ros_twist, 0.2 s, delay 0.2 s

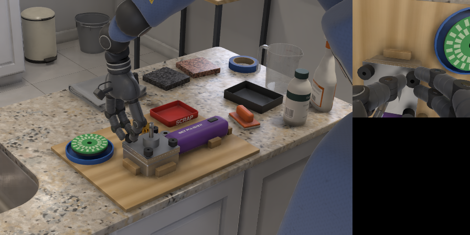R 704 59 1016, -10 -10 -99, 100 1 -10, 10, tips 0 -18 177, 15 14 178, -15 15 178. Base. Camera -369 880 1784, 65 -60 -47, -66 -75 4

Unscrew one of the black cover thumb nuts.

twist: {linear: {x: 0.000, y: 0.003, z: 0.007}, angular: {x: -0.18, y: -0.15, z: -1.78}}
gripper: {position: 0.005}
thumb: {thumb_x: 0.000, thumb_y: -0.011, thumb_z: 0.006}
index: {index_x: 0.000, index_y: 0.022, index_z: 0.005}
middle: {middle_x: 0.000, middle_y: 0.007, middle_z: 0.000}
cmd_vel: {linear: {x: 0.000, y: 0.000}, angular: {z: 0.00}}
